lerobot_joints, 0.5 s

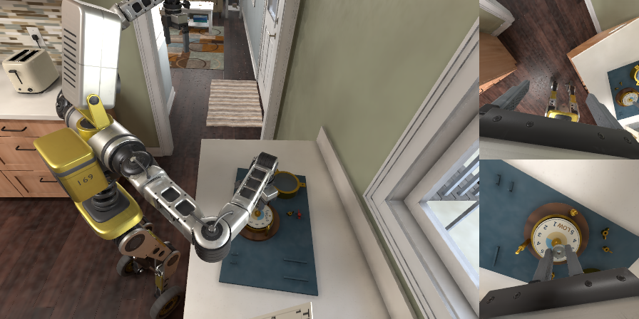R joints 105 95 -103 111 -90 92 -149, 326 -460 109, 0 1 -100, 26 96 1, 24. L joints 140 7 -127 36 -39 116 -156, 486 154 465, 0 0 -100, 0 -100 0, 110. Torso joints 461. Base. Camera -151 -737 846, 56 45 -69, 67 -74 6
{"right_j1.pos": 104.6, "right_j2.pos": 95.2, "right_j3.pos": -103.0, "right_j4.pos": 110.9, "right_j5.pos": -90.3, "right_j6.pos": 91.8, "right_j7.pos": -148.8, "right_grip.pos": 22, "left_j1.pos": 140.1, "left_j2.pos": 7.2, "left_j3.pos": -127.4, "left_j4.pos": 36.0, "left_j5.pos": -39.0, "left_j6.pos": 115.6, "left_j7.pos": -156.3, "left_grip.pos": 100, "t1.pos": 460.9, "forward.pos": 0.0, "left.pos": 0.0, "turn_left.pos": 0.0}

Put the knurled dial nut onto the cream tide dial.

{"right_j1.pos": 102.8, "right_j2.pos": 95.8, "right_j3.pos": -104.2, "right_j4.pos": 110.7, "right_j5.pos": -91.8, "right_j6.pos": 89.2, "right_j7.pos": -150.4, "right_grip.pos": 14, "left_j1.pos": 140.2, "left_j2.pos": 7.3, "left_j3.pos": -127.4, "left_j4.pos": 36.0, "left_j5.pos": -39.0, "left_j6.pos": 115.5, "left_j7.pos": -156.3, "left_grip.pos": 100, "t1.pos": 461.0, "forward.pos": 0.0, "left.pos": 0.0, "turn_left.pos": 0.0}
